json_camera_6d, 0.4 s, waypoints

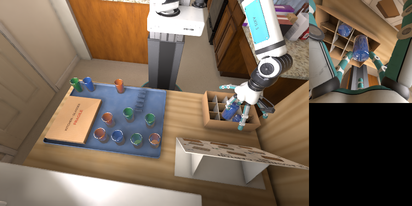R 386 18 666, -2 56 83, -86 -43 27, 158, tips 0 -118 127, 111 -36 129, 18 26 153, -69 95 129, -29 -10 153. Base. Camera 1552, 2 -56 -83
{"arm": {"position": [0.386, 0.018, 0.666], "rotation": [-0.508, 0.709, -0.488, -0.861, -0.430, 0.272], "gripper": 0.158, "thumb": [0.000, -0.118, 0.127], "index": [0.111, -0.036, 0.129], "middle": [0.018, 0.026, 0.153], "ring": [-0.069, 0.095, 0.129], "little": [-0.029, -0.010, 0.153]}, "base": [0.000, 0.000, 0.000]}

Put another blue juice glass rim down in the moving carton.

{"arm": {"position": [0.398, 0.019, 0.665], "rotation": [-0.510, 0.708, -0.488, -0.860, -0.428, 0.279], "gripper": 0.157, "thumb": [0.000, -0.118, 0.127], "index": [0.111, -0.036, 0.130], "middle": [0.015, 0.023, 0.152], "ring": [-0.069, 0.095, 0.129], "little": [-0.024, -0.007, 0.152]}, "base": [0.000, 0.000, 0.000]}
